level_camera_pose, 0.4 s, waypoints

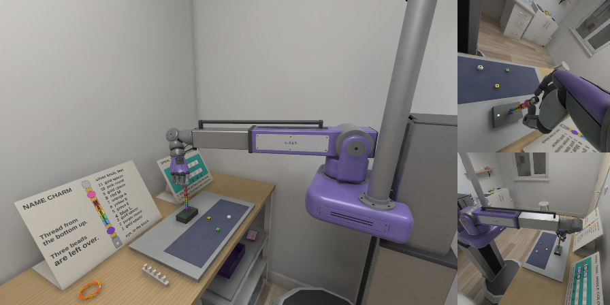R -192 427 849, -1 100 0, 34 0 -94, 7, tips 17 29 104, 18 67 105, 6 36 86, -8 32 79, -18 32 70. Camera 1398, 0 30 95, 100 0 0
R452607462499600500534500406007t500500500i500500500m500500500r500500500l500500500

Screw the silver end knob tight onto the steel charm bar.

R452607462500600500544500410000t500505500i501493500l500501500
